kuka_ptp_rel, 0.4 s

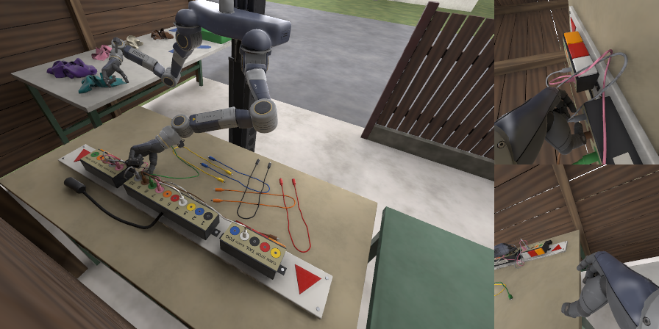R joints 77 39 -22 80 82 -106 -1, 405 -422 922, 8 82 -57, 100 -9 0, 49, tips 15 3 124, 15 91 125, 6 44 74, -9 40 66, -21 39 59. L joints 43 75 -104 88 4 -36 15, 668 175 870, 75 42 -51, -51 86 -5, 11, tips 17 -28 106, 17 -66 108, 7 -44 73, -10 -39 63, -22 -40 57. Torso joints 506. Base. Camera 861 804 1482, -57 -43 -70, -65 76 6

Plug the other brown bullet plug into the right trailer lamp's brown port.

R: PTP_REL {A1 -6.86, A2 -5.50, A3 -4.12, A4 14.04, A5 -6.48, A6 8.23, A7 10.55}
R: GRIP(49.1)
L: PTP_REL {A1 3.47, A2 10.56, A3 2.80, A4 13.76, A5 16.01, A6 -10.13, A7 -0.83}
L: SET_ring({ring_x 0.0, ring_y -1.0, ring_z 2.3})
L: SET_little({little_x 1.0, little_y 0.2, little_z 1.0})
SET_torso({t1 1.1})
